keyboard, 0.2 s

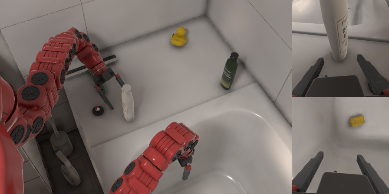R 114 1272 531, 0 100 0, 41 0 -91, 80. L -113 1274 818, 54 55 -63, -76 0 -65, 80. Camera 1322, -1 84 55, 100 1 0

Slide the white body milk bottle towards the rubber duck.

L> d17 f2 s21
